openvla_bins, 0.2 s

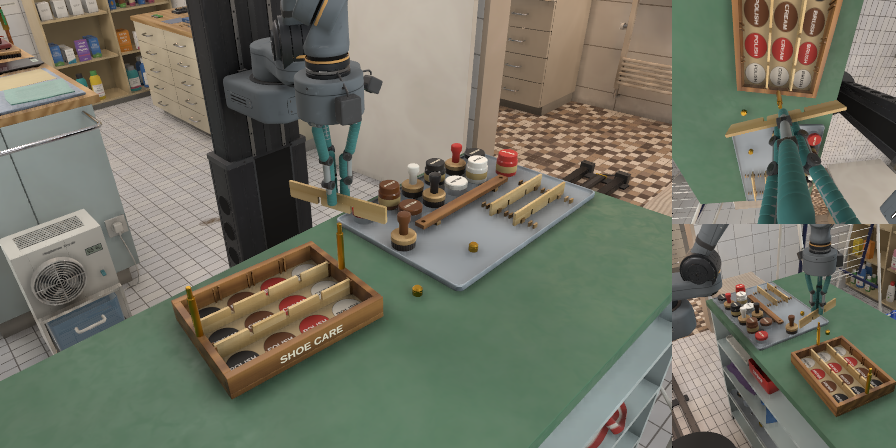R 1 -48 865, 6 84 53, -99 1 10, 11. Base. Camera 602, -5 -85 -53

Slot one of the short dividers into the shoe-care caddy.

99 139 108 129 150 143 17 128 128 128
